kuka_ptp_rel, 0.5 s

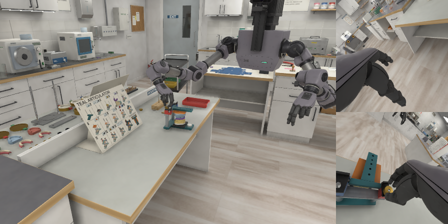R joints 52 18 57 52 -110 -81, 610 -333 169, 0 2 -100, 8 100 2, 23, tips 15 28 125, 22 66 125, 5 66 125, -11 40 66, -27 37 60. L joints 7 40 129 40 -89 16, 470 360 214, 0 0 -100, -98 17 -1, 96, tips 15 10 124, 26 -103 125, 5 -104 125, -11 -40 66, -27 -37 59. Torso joints 733. Base. Camera 1635 516 650, -72 -59 -37, -64 77 0

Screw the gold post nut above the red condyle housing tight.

R: PTP_REL {A1 0.66, A2 -0.14, A3 -1.68, A4 -0.21, A5 -0.10, A6 -1.94}
R: GRIP(15.9)
R: SET_thumb({thumb_x -0.2, thumb_y 5.5, thumb_z -0.6})
R: SET_index({index_x -0.4, index_y -3.2, index_z -0.1})
R: SET_middle({middle_x 0.0, middle_y -4.1, middle_z 0.0})
L: PTP_REL {A1 0.06, A2 -0.08, A3 -0.04, A4 -0.04, A5 -0.04, A6 -0.06}
